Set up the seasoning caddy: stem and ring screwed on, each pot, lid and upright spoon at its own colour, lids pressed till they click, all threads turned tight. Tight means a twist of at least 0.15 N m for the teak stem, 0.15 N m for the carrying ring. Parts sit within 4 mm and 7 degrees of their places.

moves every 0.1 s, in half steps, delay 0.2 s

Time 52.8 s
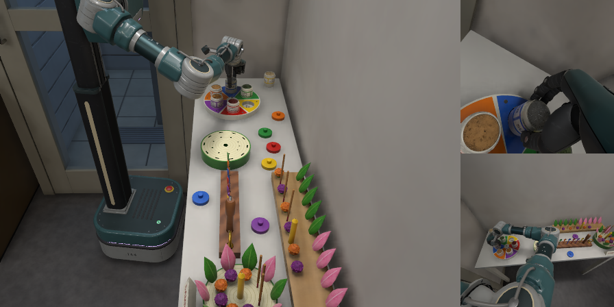C540 R501696600500600500515500599042t515517624i524574625m506574625r490543556l478542551e472638499

R498510501
R498508501
R498508501
hold
R498502501
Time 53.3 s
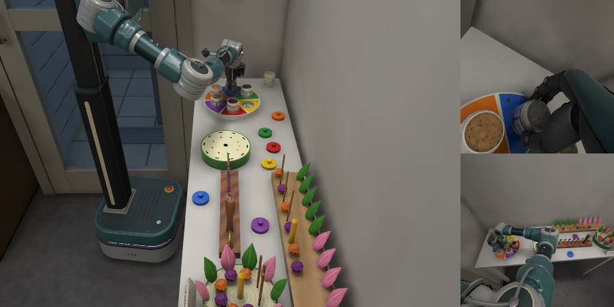C540 R501699600500600500515500599042t515517624i524574625m506574625r490543556l478542551e472639499

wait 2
R499498502t500513498i499493499m500493498
Rt500504500i500498500m500498500
Rt500499500i500501500m500501500
R498498501t500499500i500501500m500501500
R498498501t500499500i500502500m500502500
Rt500498500i500502500m500502500
Rt500495500i500507500m500507500r500499501l500499501
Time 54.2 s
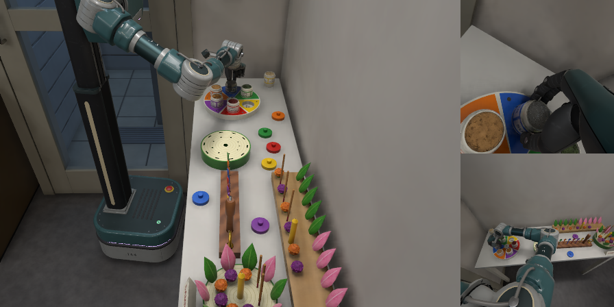C540 R501699600500600500515500599046t515515624i524576625m507576626r490543556l478542551e472640499

Rt500491500i500511500m500511500r500499502l500500503
R499498502t500493500i500509500m500509500r500498506l500499504
R499482502r500499504l501498506
R503464505500502500500r500497504
R524458517499510498500r500498503l500499502
